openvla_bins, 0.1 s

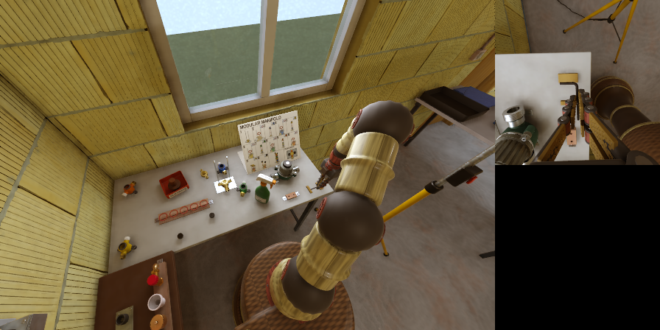R 405 111 1020, -7 64 76, 38 73 -58, 4. Base. Camera 942, 0 -61 -79

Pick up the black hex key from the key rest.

128 130 121 132 138 114 0 128 128 128
